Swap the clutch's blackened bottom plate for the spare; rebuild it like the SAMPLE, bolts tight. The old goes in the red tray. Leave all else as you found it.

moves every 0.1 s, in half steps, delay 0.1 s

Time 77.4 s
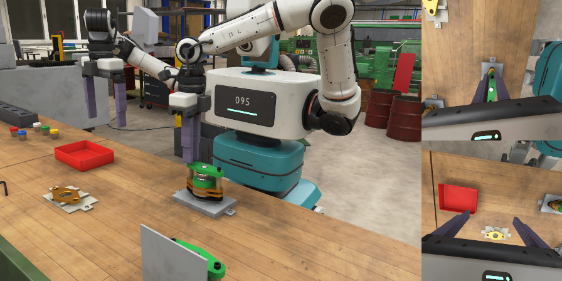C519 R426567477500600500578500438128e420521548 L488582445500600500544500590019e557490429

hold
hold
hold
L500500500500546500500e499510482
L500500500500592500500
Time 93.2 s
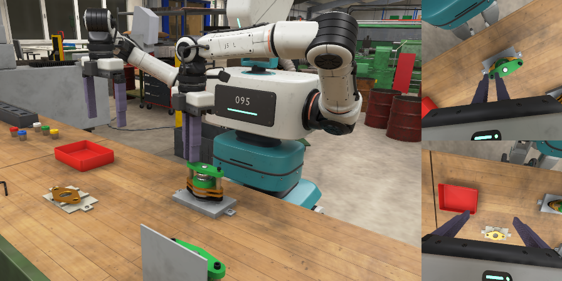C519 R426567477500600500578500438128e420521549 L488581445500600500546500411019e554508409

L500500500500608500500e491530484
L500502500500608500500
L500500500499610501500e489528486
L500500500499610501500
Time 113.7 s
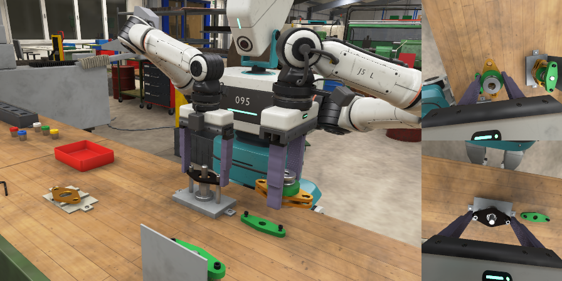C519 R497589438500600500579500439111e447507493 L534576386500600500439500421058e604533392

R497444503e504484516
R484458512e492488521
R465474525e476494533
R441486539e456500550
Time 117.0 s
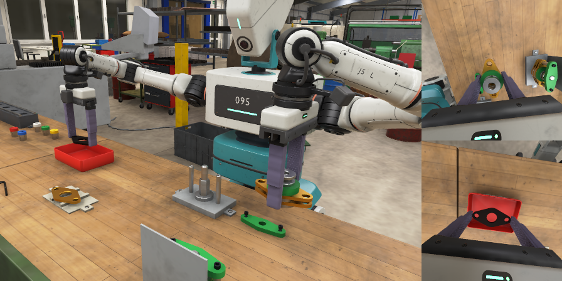C519 R396592504500600500578501437111e421544573 L533576386500600500439500421058e604534392

R503548497
R503544497499498499500
R501536499
R501528499
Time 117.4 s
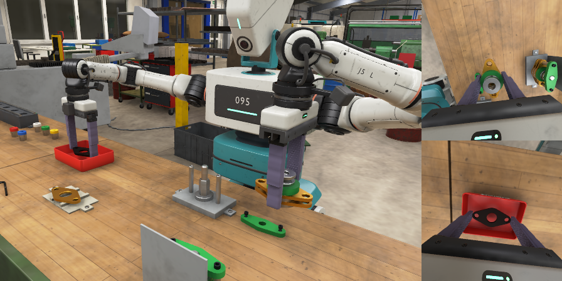C519 R396602504500600499578500438111e421546574 L533576386500600500439500421058e604534392

R500520500
R500510500
hold
hold
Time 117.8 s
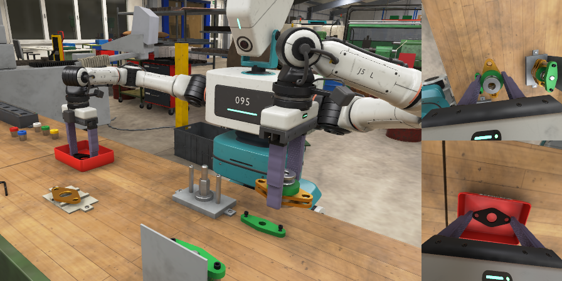C519 R396607503500600499579499438111e421547574 L533576386500600500439500421058e604534392

R501500501500500500511
hold
hold
hold
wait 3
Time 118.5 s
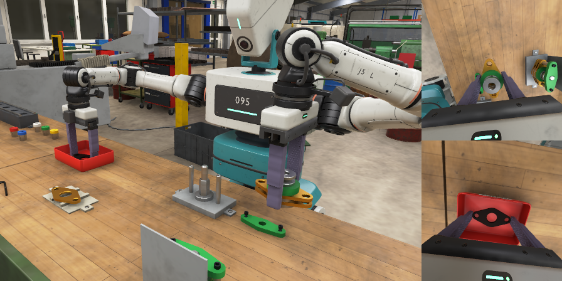C519 R396607503500600500579500438111e421547574 L533576386500600500439500421058e604534392

hold
R499496501
R499480501
R500462500
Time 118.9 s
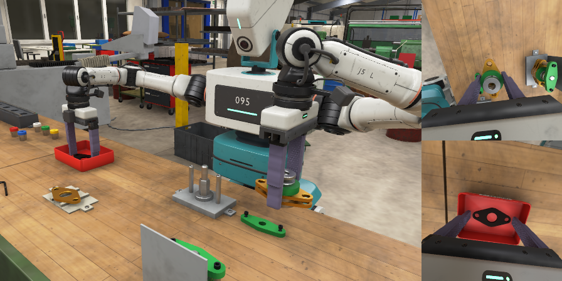C519 R396606503500600500578500438122e421547574 L533576386500600500439500421058e604534392

R501444499e499480493
R503434494500500500506e497472489
R505444476
R508464454
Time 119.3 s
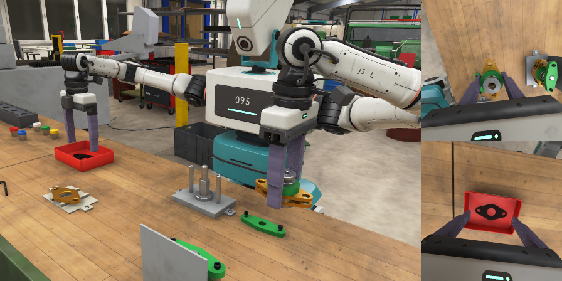C519 R397594502500600499578499438122e421544573 L533576386500600500439500421058e604533392

R513486424500498500500
R517500404
R518504397500498500500
R520504396e491462409
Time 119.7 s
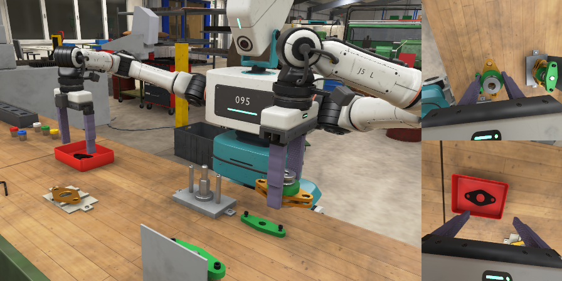C519 R400591485500600500579500439128e417535560 L533576386500600500439500421058e604533392

R520506396e497466407
R518506397499498501500e501476405
R518506397e505484404
R518504397e511490404
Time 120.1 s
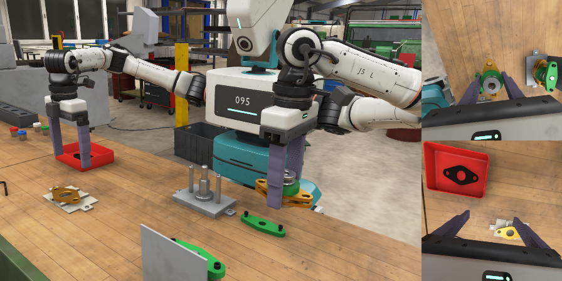C519 R404592462500600500580500440128e416528539 L533576386500600500439500421058e604533392

R518504403497498500500e517494407
R516504410
R512502431
R508502456
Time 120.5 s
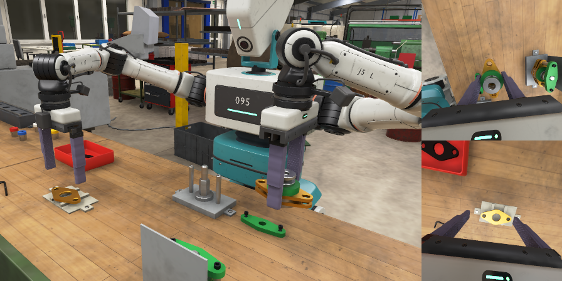C519 R408593441500600500580500440128e420527518 L533576386500600500439500421058e604534392

R503502480
R500500494
hold
hold
hold
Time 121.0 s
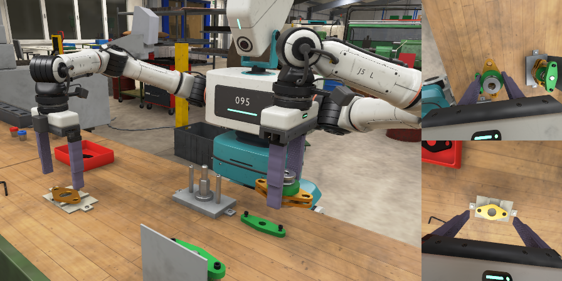C519 R409594437500600499580500440128e422527512 L533576386500600500439500421058e604534392

hold
R501516501
R503534503
R501544504503498500500
R501544504
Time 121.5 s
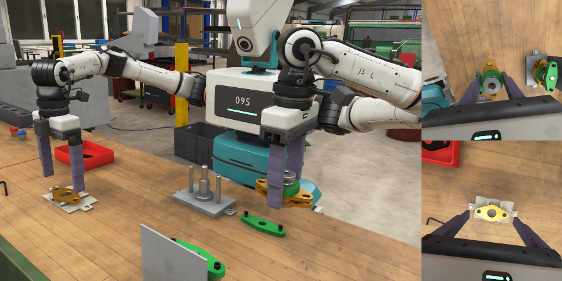C519 R409597437500600499580500440128e421529512 L534576386500600500439500421058e604534392

R501536501500500500500
R500526503
R499514501
R500506500
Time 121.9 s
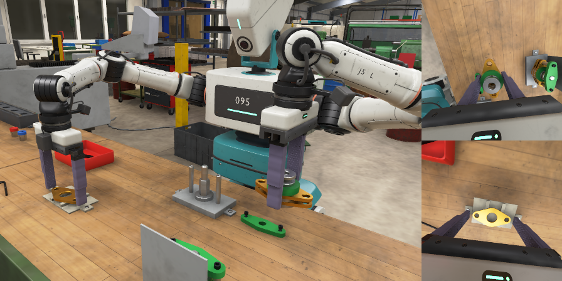C519 R409605438500600500581500441128e420532512 L533576386500600500439500421058e604534392

hold
hold
R500500500500500500460
R500500500500500500460
R500500500499500499460
